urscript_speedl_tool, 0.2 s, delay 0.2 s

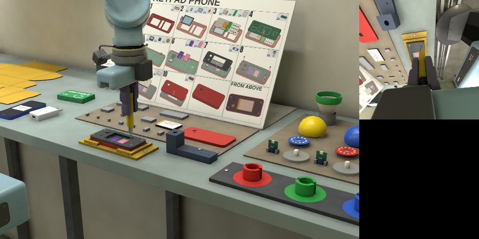R -101 323 985, -1 100 -1, -52 -1 -86, 12. Base. Camera 421, -1 34 94, 100 2 0

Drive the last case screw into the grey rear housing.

speedl(in_tool([0.012, 0.000, 0.000, -0.01, -0.01, 2.21]), a=5)
rq_move(255)
set_base([0.000, 0.000, 0.00])
